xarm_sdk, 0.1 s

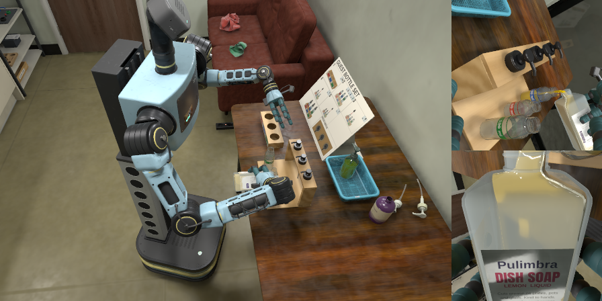R 371 -59 152, -43 58 -69, 22 -67 -71, 58, tips 18 -37 130, 19 37 131, -19 37 131, -19 -37 131. L 434 232 206, 51 -75 -42, -21 -58 78, 112, tips 19 66 131, 19 -66 131, -19 -66 131, -19 66 131. Base. Camera 426 -781 1132, -15 64 -75, 97 23 0
right.set_servo_cartesian([370.8, -59.1, 152.3, -134.3, 8.9, 27.6])
right.set_gripper_position(438)
right.move_thumb(18.4, -36.5, 130.1)
right.move_index(18.6, 37.3, 131.3)
right.move_middle(-18.6, 37.3, 131.3)
right.move_ring(-18.6, -36.6, 130.8)
left.set_servo_cartesian([434.4, 231.8, 205.8, 118.3, -27.0, 20.7])
left.set_gripper_position(850)
left.move_thumb(18.6, 66.1, 131.0)
left.move_index(18.6, -66.1, 131.0)
left.move_middle(-18.6, -66.1, 131.0)
left.move_ring(-18.6, 66.1, 131.0)
base.move(0.0, 0.0, 0.0)

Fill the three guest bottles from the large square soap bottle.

right.set_servo_cartesian([371.1, -59.3, 153.2, -134.3, 8.9, 27.6])
right.set_gripper_position(327)
right.move_thumb(18.4, -2.6, 120.1)
right.move_index(18.6, -11.7, 110.3)
right.move_middle(-18.6, -11.6, 110.3)
right.move_ring(-18.6, 11.3, 110.8)
left.set_servo_cartesian([434.3, 232.2, 205.8, 118.3, -27.0, 20.7])
base.move(-0.1, -0.1, 0.0)
